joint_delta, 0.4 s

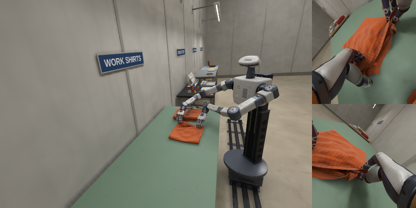R joints 56 44 -66 68 119 -30 -59, 701 -219 58, 31 32 -90, 63 64 44, 2, tips 17 34 126, 23 51 126, 8 52 127, -13 47 122, -27 49 109. L joints 63 -7 -89 76 23 -103 108, 534 -109 29, 8 4 -100, -88 -47 -9, 76, tips 15 -1 124, 21 -92 125, 4 -92 125, -13 -93 121, -27 -94 108. Torso joints 686. Base. Camera 1280 1080 795, -23 -92 -33, -95 28 -11

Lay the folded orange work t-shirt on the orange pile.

R500500500500500500500498t503537483i495480491m497488494r500501500l500500500 L490499494490492512503499t500500500i500500500m500500500r500500500l500500500 B500500500
